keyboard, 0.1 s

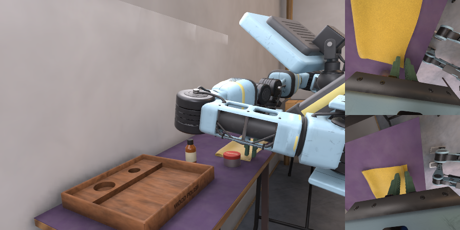R 363 305 1038, -7 100 6, 82 9 -56, 14. L 253 306 864, -8 100 5, 82 10 -56, 14. Base. Camera 327, -1 18 98, 100 6 0

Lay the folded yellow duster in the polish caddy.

R> d8 r2 s6 k1 l1 z12 L> d8 r2 s6 k1 l1 z13
